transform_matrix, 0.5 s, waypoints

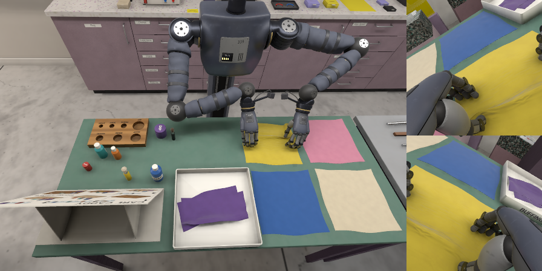R 399 89 17, 4 19 -98, 100 -7 3, 58, tips 16 13 126, 21 83 126, 4 89 125, -13 91 122, -27 92 108. L 413 249 15, 2 -19 -98, -100 7 -4, 37, tips 17 -30 123, 21 -78 126, 4 -86 125, -13 -91 122, -28 -92 108. Base. Camera 978 -198 826, -59 6 -80, 6 100 3
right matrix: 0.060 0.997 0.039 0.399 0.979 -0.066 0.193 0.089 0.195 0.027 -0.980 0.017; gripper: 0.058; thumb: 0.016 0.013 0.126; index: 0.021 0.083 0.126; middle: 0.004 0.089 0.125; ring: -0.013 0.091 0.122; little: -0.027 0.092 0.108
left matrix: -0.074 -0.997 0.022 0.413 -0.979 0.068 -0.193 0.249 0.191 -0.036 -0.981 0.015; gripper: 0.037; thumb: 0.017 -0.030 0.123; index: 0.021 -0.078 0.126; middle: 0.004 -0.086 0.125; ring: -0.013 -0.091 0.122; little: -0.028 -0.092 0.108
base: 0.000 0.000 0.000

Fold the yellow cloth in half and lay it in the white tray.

right matrix: 0.061 0.997 0.048 0.402 0.980 -0.069 0.189 0.088 0.192 0.035 -0.981 0.013; gripper: 0.068; thumb: 0.015 0.004 0.124; index: 0.021 0.086 0.125; middle: 0.004 0.087 0.126; ring: -0.013 0.087 0.122; little: -0.027 0.089 0.109
left matrix: -0.075 -0.997 0.027 0.414 -0.979 0.069 -0.192 0.249 0.190 -0.041 -0.981 0.013; gripper: 0.071; thumb: 0.015 -0.001 0.124; index: 0.021 -0.087 0.125; middle: 0.004 -0.088 0.126; ring: -0.013 -0.088 0.122; little: -0.027 -0.088 0.109
